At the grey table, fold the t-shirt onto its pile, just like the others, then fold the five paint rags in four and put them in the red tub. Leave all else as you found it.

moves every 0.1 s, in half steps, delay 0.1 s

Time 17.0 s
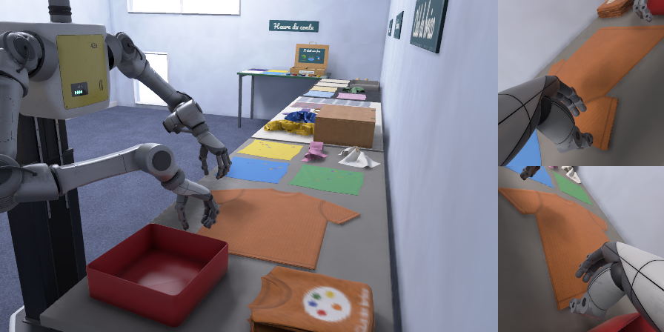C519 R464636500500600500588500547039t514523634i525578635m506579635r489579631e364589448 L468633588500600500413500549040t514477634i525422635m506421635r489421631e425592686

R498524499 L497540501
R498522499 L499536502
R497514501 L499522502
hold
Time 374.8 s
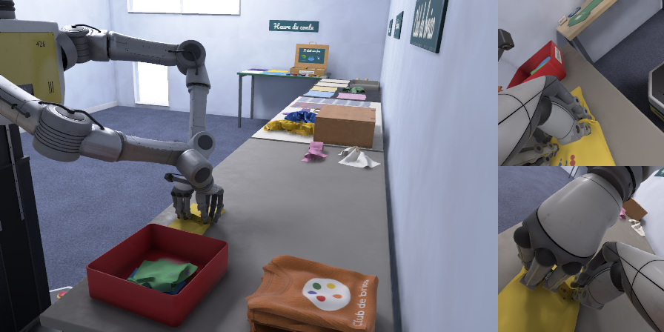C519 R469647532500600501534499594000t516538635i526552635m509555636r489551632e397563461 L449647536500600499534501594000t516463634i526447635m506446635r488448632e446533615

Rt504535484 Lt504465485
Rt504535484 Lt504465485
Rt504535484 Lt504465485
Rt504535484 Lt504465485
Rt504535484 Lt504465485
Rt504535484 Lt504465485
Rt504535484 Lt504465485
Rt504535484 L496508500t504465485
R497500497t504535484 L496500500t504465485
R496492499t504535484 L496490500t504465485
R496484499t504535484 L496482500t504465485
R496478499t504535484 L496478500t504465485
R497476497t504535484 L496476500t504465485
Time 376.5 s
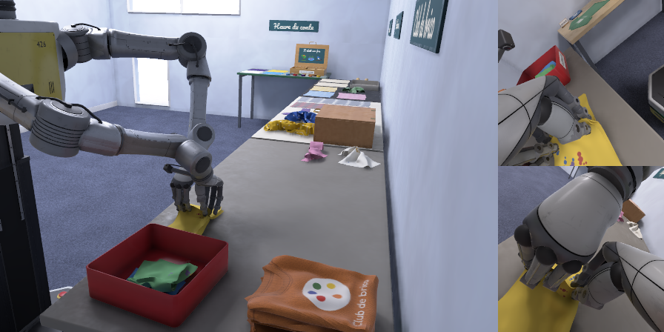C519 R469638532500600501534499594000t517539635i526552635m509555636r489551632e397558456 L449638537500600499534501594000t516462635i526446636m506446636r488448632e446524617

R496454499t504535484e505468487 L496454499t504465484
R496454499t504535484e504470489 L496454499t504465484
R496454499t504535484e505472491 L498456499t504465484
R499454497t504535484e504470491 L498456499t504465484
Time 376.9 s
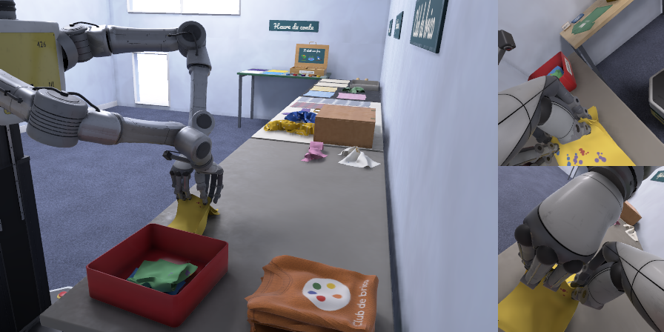C519 R469628532500600501534499594000t517539635i526552635m509555636r489551632e398551453 L449628537500600498534501594000t516462635i526446636m506446636r488448632e446514618

R499456497t504535484e505474493 L498456499t504465484
R499460497t504535484e504476495 L497460497t504465484
R500464496t504535484e502478494 L500464496t504465484
R503466493t504535484e503480497 L500466494t504465484
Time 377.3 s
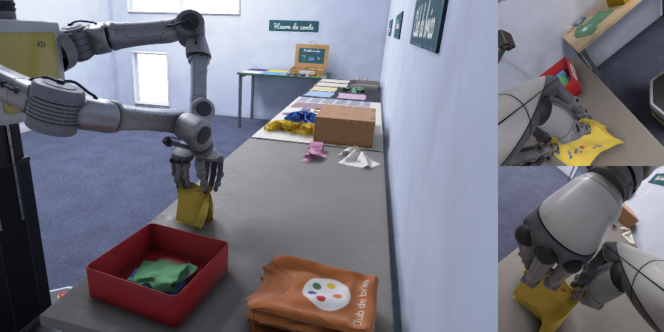C519 R469620532500600501534499594000t517539634i526552635m509555636r489551632e399547451 L449620536500600498534501594000t516462635i526446636m506446636r488448632e445508618

R503466493t504535484e501480496 L502466494t504465484
R500466494t504535484e501480496 L502468494t504465484
R502468490t504535484e501484496 L502468490t504465484
R505474476t504535484e497486490 L503474475t504465484
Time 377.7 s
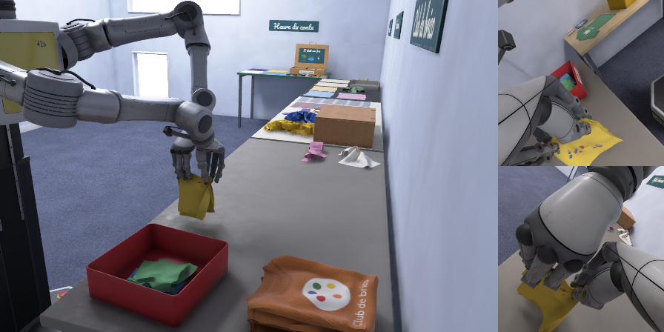C519 R470611530500600501534499594000t517539634i526552635m509555636r489551632e399541449 L450611535500600499534502594000t516462635i526446636m506446636r488448632e443500616

R509480460t504535484e496490488 L507482460t504465484
R510486452t504535484e491494484 L510486452t504465484
R510486450t504535484e491494484 L510486452t504465484
R510486452t504535484e492492486 L510486452t504465484
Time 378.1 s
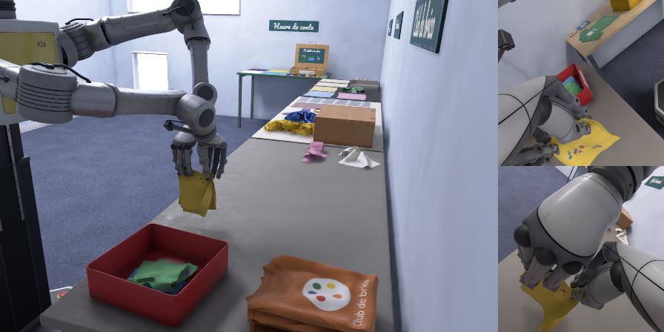C519 R472607523500600501534499594000t517539634i526552635m509555636r489551632e397540446 L452607528499600499534501594000t516462635i526446636m506446636r488448632e443498610

R510486452t504535484e495494490 L508486452t504465484
R507494449500500500500t504535484e492498486 L504494450t504465484
R503502446t504535484 L503502446t504465484
R504506444t504535484 L504506444t504465484
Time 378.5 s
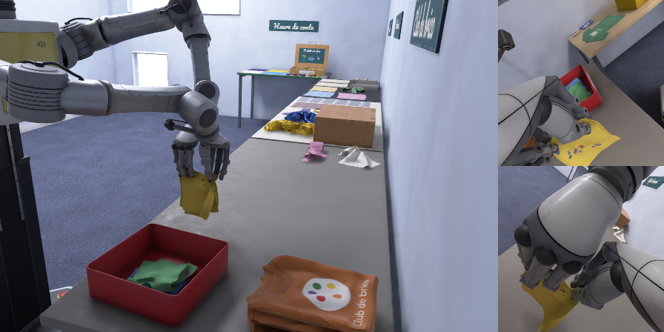C519 R474605513500600501534499594000t517539634i526552635m509555636r489551632e395538442 L454605518499600499534501594000t516462635i526446636m506446636r488448632e444496601

R504508444t504535484 L504506444t504465484
R502508443t504535484 L502506445t504465484
R502506445t504535484 L501506447t504465484
R495508456t504535484 L495510456t504465484
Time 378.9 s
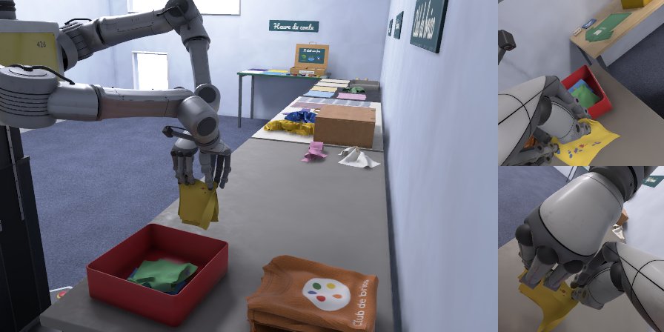C519 R476606501500600501534499594000t517539634i526552635m509555636r489551632e392540438 L455606506499600499534501594000t516462635i526446636m506446636r488448632e443499590

R490512464t504535484 L488512463t504465484
R487512467t504535484e490500488 L484512468t504465484
R487510472t504535484 L485512473t504465484
R491506484t504535484 L491510484t504465484
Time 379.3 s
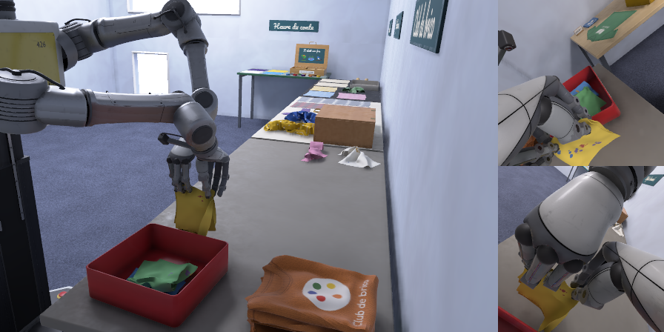C519 R474608491500600501534499594000t517539634i526552635m509555636r489551632e389541433 L454608496499600499534501594000t516462635i526446636m506446636r488448632e442502581

R496504494t504535484 Lt504465484
Rt504535484 Lt504465484
Rt504535484 L497500503t504465484
R497500503t504535484 Lt504465484
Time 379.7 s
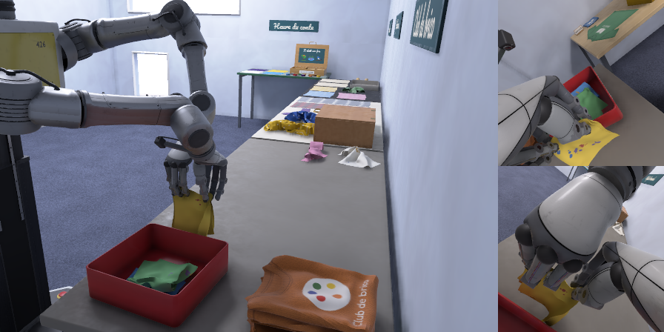C519 R474609489500600501534499594000t517539634i526552635m509555636r489551632e388541432 L453609494500600499534501594000t516462635i526446636m506446636r488448632e442503580

Rt504535484 Lt504465484
Rt504535484 Lt504465484
Rt504535484 Lt504465484
Rt504535484 Lt504465484
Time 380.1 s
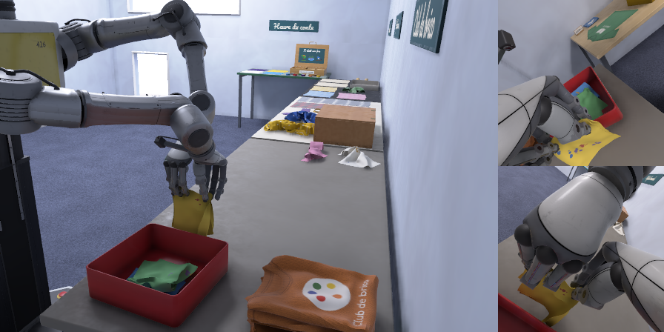C519 R474609489500600501534499594000t517539634i526552635m509555636r489551632e388541432 L453609494500600499534501594000t516462635i526446636m506446636r488448632e442503580

Rt504535484 Lt504465484
Rt504535484 Lt504465484
Rt504535484 Lt504465484
Rt504535484 Lt504465484
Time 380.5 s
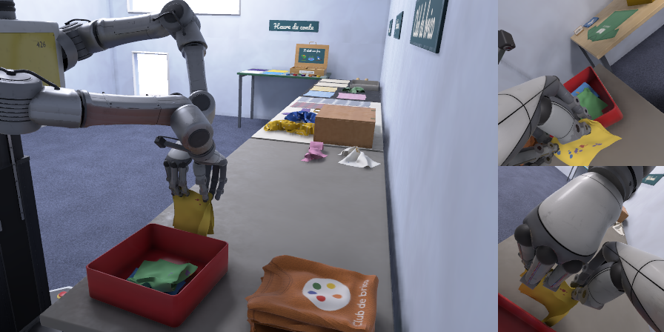C519 R474609489500600501534499594000t517539634i526552635m509555636r489551632e388541432 L453609494500600499534501594000t516462635i526446636m506446636r488448632e442503580

Rt504535484 Lt504465484
Rt504535484 Lt504465484
Rt504535484 Lt504465484
R497502497t504535484 L496502499t504465484
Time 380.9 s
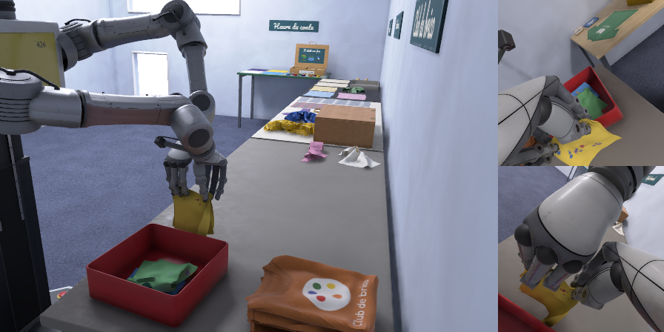C519 R474609489500600501534499594000t517539634i526552635m509555636r489551632e388541432 L453609494500600499534501594000t516462635i526446636m506446636r488448632e442503580

R492504486t504535484 L492504488t504465484
R490506477t504535484 L489508479t504465484
R488508474t504535484 L487508473t504465484
R487508473t504535484 L487508473t504465484
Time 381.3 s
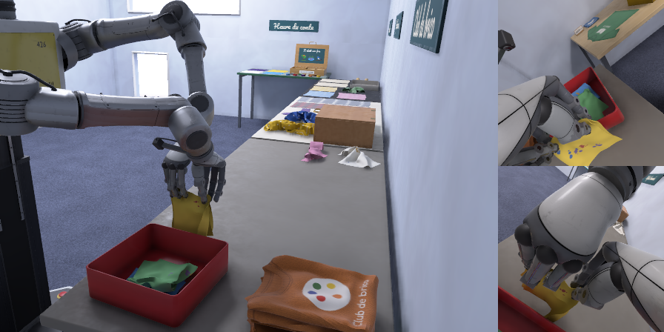C519 R472610486500600501534499594000t517539634i526552635m509555636r489551632e386542430 L452610491499600499534501594000t516462635i526446636m506446636r488448632e442504576

R488506474t504535484 L488508474t504465484
R488506474t504535484 L488508476t504465484
R488508474t504535484 L488506476t504465484
R488508474t504535484 L488506474t504465484
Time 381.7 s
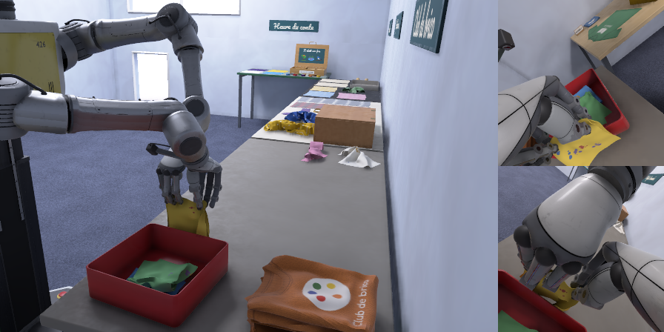C519 R470611480500600501534499594000t517539634i526552635m509555636r489551632e383543427 L450611485499600499534501594000t516462635i526446636m506446636r488448632e441506571

R488508474t504535484 L488508474t504465484
R488508474t504535484e494496493 L488508476t504465484
R488508474t504535484 L488508476t504465484
R488508476t504535484 L488508476t504465484
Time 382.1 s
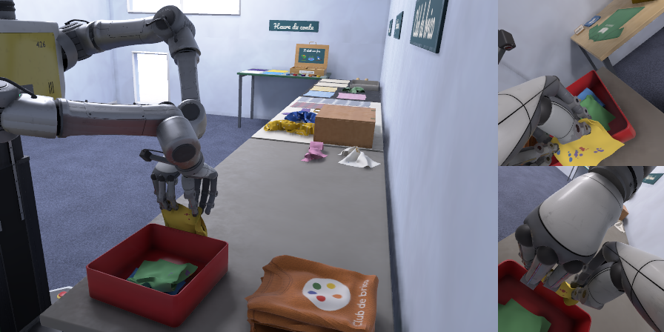C519 R468613474500600501534499594000t517539634i526552635m509555636r489551632e380543424 L448613479499600499534501594000t516462635i526446636m506446636r488448632e439508566

R488512476t504535484 L488514476t504465484
R488518474t504535484 L488518476t504465484
R488520474t504535484 L488520476t504465484
R490518477t504535484 L488520476t504465484
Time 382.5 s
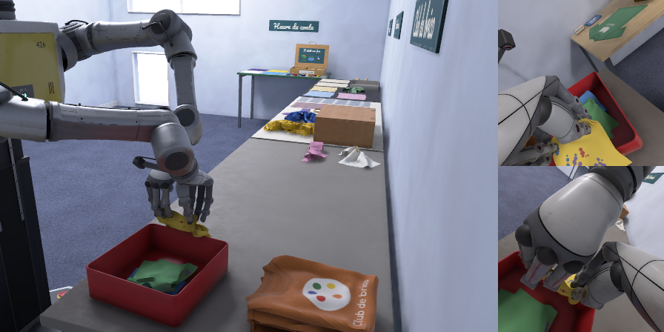C519 R466615469500600501534499594000t517539634i526552635m509555636r489551632e378544422 L446615474500600499534501594000t516462635i526446636m506446636r488448632e438511562

R490518477t504535484 L488520476t504465484
R488518476t504535484 L488518476t504465484
R488518476t504535484 L488518476t504465484
R488520474t504535484 L488520476t504465484
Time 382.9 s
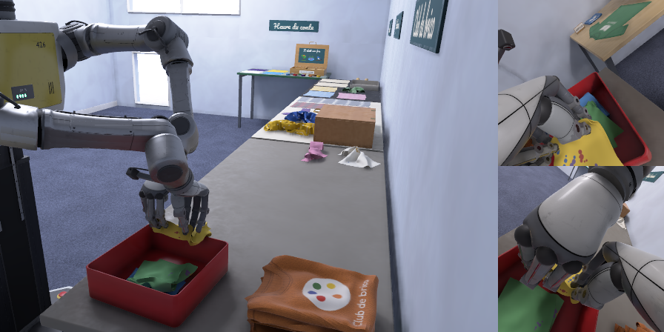C519 R464620462500600501534499594000t517539634i526552635m509555636r489551632e375547420 L443620467499600499534501594000t516462635i526446636m506446636r488448632e435517555

R488522474t504535484 L487522478t504465484
R490522477t504535484 L489522479t504465484
R490520477t504535484 L490520477t504465484
R489522479t504535484e503504503 L490520477t504465484e486538480
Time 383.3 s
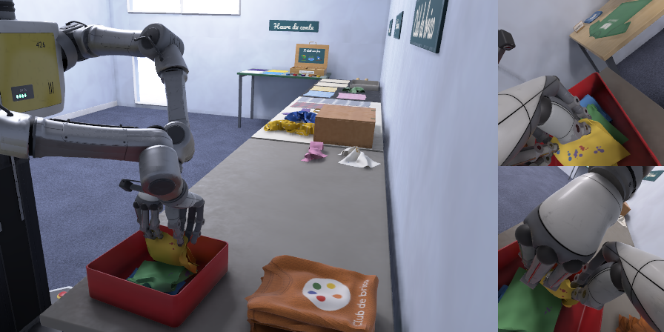C519 R462624457500600501534499594000t517539634i526552635m509555636r489551632e373549420 L442624462499600499534501594000t516462635i526446636m506446636r488448632e433521551

R490522477t504535484e503504503 L487522478t504465484e487544484
R491520479t504535484 L488522481t504465484e489542485
R490520481t504535484 L489520483t504465484
R491518484t504535484 L491518484t504465484
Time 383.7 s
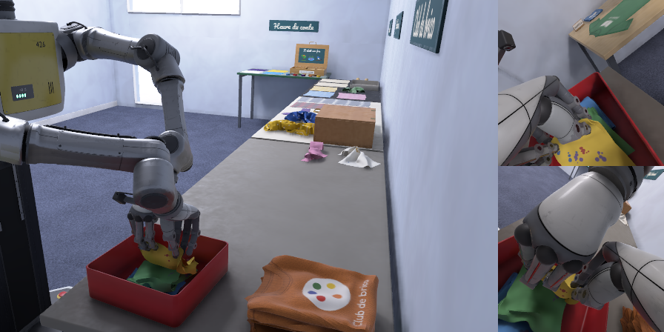C519 R460628452500600501534499594000t517539634i526552635m509555636r489551632e372550419 L439628457499600499534501594000t516462635i526446636m506446636r488448632e430528548

R490518486t504535484 L490520486t504465484
R493518485t504535484 L492518486t504465484e485534488
R493518485t504535484 L490518486t504465484e485538488
R493518485t504535484 L491520484t504465484e481540488
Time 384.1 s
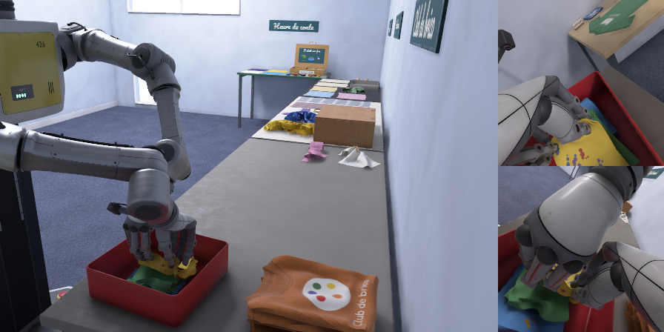C519 R458632448500600501534499594000t517539634i526552635m509555636r489551632e371552419 L438632453500600499534501594000t516462635i526446636m506446636r488448632e427534545

R490522481t504535484 L489522483t504465484e478546485
R491522484t504535484 L490522486t504465484
R495514492t504535484 Lt504465484
Rt504535484 Lt504465484
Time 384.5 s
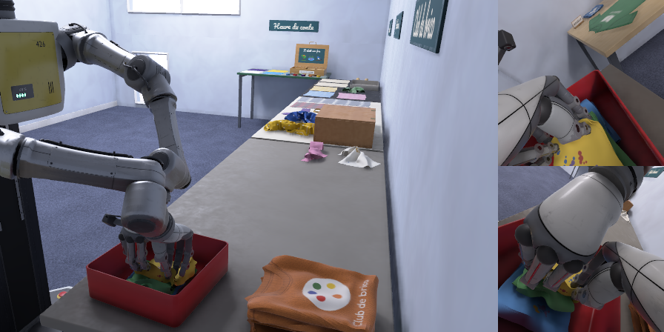C519 R457637444500600502534499594000t517539634i526552635m509555636r489551632e370555420 L437637449499600499534501594000t516462635i526446636m506446636r488448632e424543542

Rt504535484 Lt504465484
Rt504535484 Lt504465484
Rt504535484 L497500503t504465484
Rt504535484 Lt504465484
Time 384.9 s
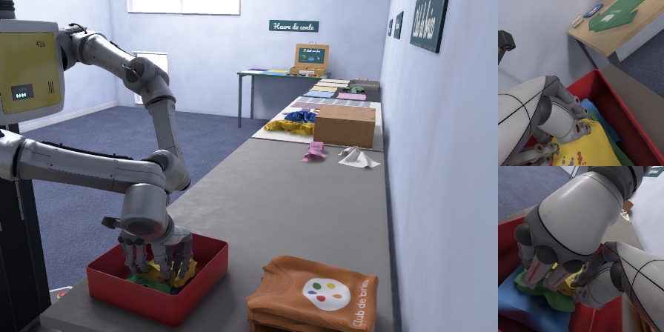C519 R457637443500600501534499594000t517539634i526552635m509555636r489551632e370555420 L437637448500600499534501594000t516462635i526446636m506446636r488448632e423543542

Rt504533486i494483492m497489495r500501500 Lt504467486i494518491m499509495r500499500
R497500501t502520492i497495497m497497497r500508500 L497502503t502480492i497507496m500501497r500493500
Rt500501498i500510500m498510499r500513501 L497502501t500499498i500491500m501488500r500487500e494514500
R497502501t499491500i500517501m499512500r500515500 Lt499508500i499484500m501488500r500486500e496518500
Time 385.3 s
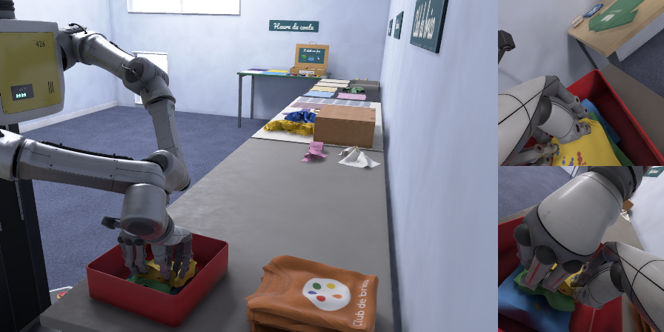C519 R457637443500600501534499594000t517540634i525554636m508557636r488556631e370555420 L436637448500600499534501594001t517461634i526444636m506443635r488444632e423544542

R498502499t498487501i500517500m499514500r500509499 L497502501t498512501i499483500m500486500r501491499
Rt498488501i499512500r500509499 Li499489500r500492499
R496502500t499496500i499504499 L497500501t499503500i500497500m500496500
R496502500t500501500m500501500 L496500500e494518500
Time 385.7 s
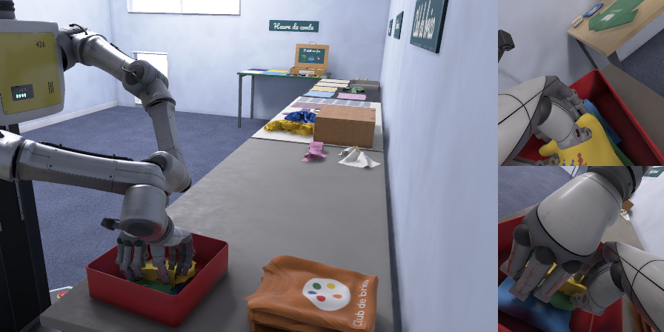C519 R457638443500600501534499594026t515529634i525572636m507571635r488569631e370555420 L436638448500600499534501594026t515471634i525428635m506428635r489431631e423545542

Ri500499500 L496502500
R498500499t500501500
L497502503
R497502501
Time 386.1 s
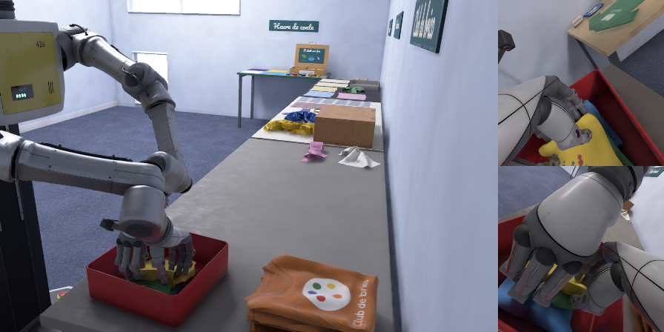C519 R457638442500600501534499594026t515530634i525572635m506572635r488573631e370556420 L436638447500600499534501594027t515471634i525428636m506428635r488428631e422547542

hold
hold
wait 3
R498498506 L500498506
L499498508
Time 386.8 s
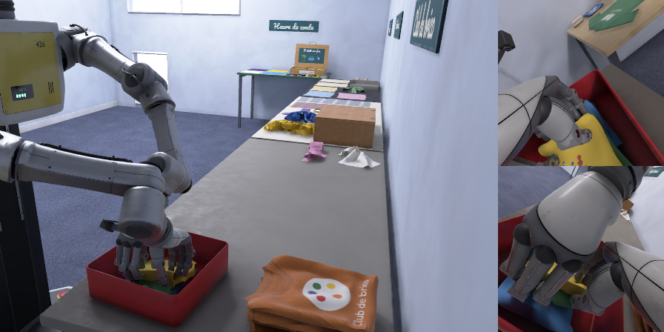C519 R457638442500600501534499594026t515530634i525572635m506572635r488573631e370556420 L436638447500600499534501594027t515471634i525428636m506428635r488428631e422547542

R499498504
hold
hold
R497486501 L496488500e499506502
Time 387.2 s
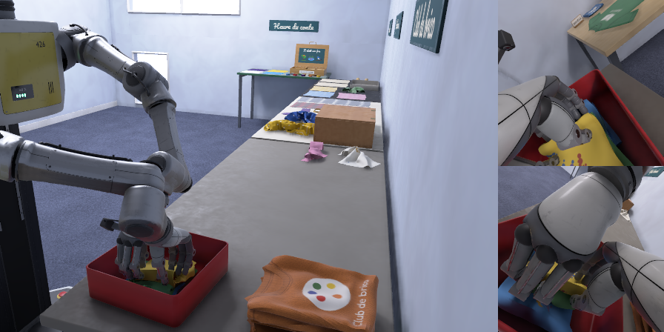C519 R457638442500600501534499594026t515530634i525572635m506572635r488573631e370556420 L436638447500600499534501594027t515471634i525428636m506428635r488428631e423547543

R496474499 L494474498e503500503
R495468496 L497468497e502492501
R496468499 L498468499e503486497
R500460506 L501460509e514472508
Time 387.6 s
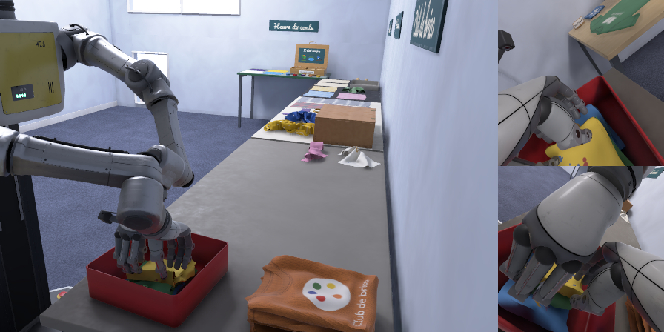C519 R456632441500600501534499594026t515530634i525572635m506572635r488573631e369552417 L436632446500600499534501594027t515471634i525428636m506428635r488428631e425544544

R504452517 L504450519
R506446524 L506446524
R507446526 L506446528
R509452533 L510452536
